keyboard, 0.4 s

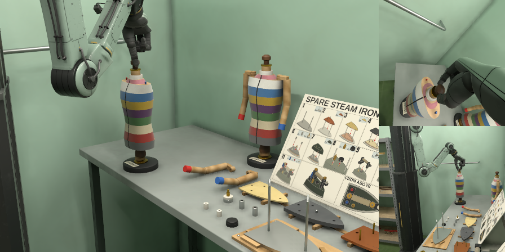R -184 224 1609, 1 100 -1, 12 0 99, 11, tips 12 34 148, 27 74 150, 8 54 85, -14 50 75. Base. Camera 598, -1 27 96, 100 2 0

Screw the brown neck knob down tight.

> z4 thumb 0 -15 3 index -3 15 4
